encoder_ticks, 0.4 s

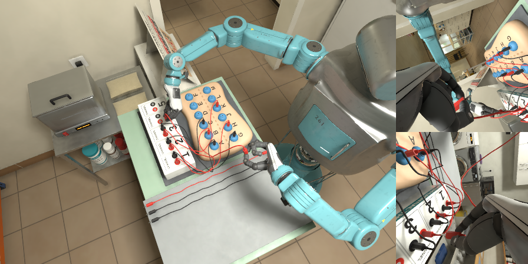R joints 101 66 -94 71 132 -53 -103, 614 -409 1051, 60 -3 -80, 14 99 6, 0, tips 15 35 124, 16 56 125, 6 45 63. L joints 71 13 -40 94 97 -69 -104, 493 -85 1168, 52 -75 -40, 82 57 0, 2, tips 18 -34 106, 19 -57 107, 7 -45 63. Torso joints 304. Base. Camera 757 87 1896, -22 -39 -89, -83 56 -3
3194,2797,984,2855,3549,1449,876,0,15,35,124,16,56,125,6,45,63,2856,2192,1594,3118,3150,1264,861,2,18,-34,106,19,-57,107,7,-45,63,304,0,0,2048

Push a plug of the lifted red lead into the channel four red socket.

3138,2734,987,2628,3644,1372,703,0,18,56,116,20,36,116,6,45,63,2804,2159,1581,3050,3179,1249,710,0,19,-46,101,21,-46,100,7,-45,63,303,0,0,2048
